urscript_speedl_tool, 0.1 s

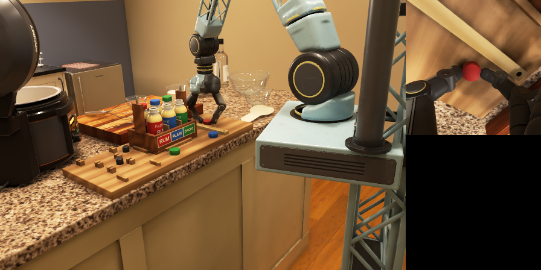R -7 420 1329, -2 100 0, -99 -2 16, 28, tips 0 -30 176, 30 118 163, 0 21 177, -30 117 163. Camera 470, -2 34 94, 100 5 0

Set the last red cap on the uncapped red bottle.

speedl(in_tool([0.002, 0.001, -0.010, 0.00, 0.00, 0.00]), a=5)
rq_move(233)
set_thumb([0.000, 0.000, 0.000])
set_index([0.000, -0.018, 0.014])
set_middle([0.000, 0.000, 0.000])
set_ring([0.000, -0.018, 0.014])
